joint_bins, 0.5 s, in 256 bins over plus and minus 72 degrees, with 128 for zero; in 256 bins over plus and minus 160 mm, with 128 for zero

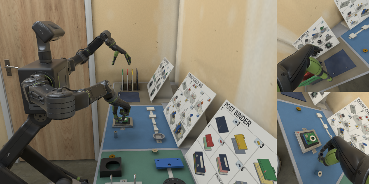R joints 98 58 -100 128 -112 56 -138, 417 -136 70, -1 -1 -100, 81 59 -1, 9, tips 15 28 124, 16 59 126, 7 45 63, -10 43 56, -22 41 51. L joints 96 81 -57 113 86 -93 31, 412 383 265, 1 0 -100, -100 0 -1, 96, tips 15 12 123, 21 -106 124, 4 -106 125, -13 -107 122, -28 -104 102. Torso joints 371. Base. Camera 446 -1166 565, 6 95 -32, 100 -6 1

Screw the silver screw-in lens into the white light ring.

123 102 128 114 126 123 127 0 128 128 128 128 128 128 128 128 128 128 128 128 128 128 128 128 129 128 129 128 129 128 255 128 128 128 128 128 128 128 128 128 128 128 128 128 128 128 130 128 128 128
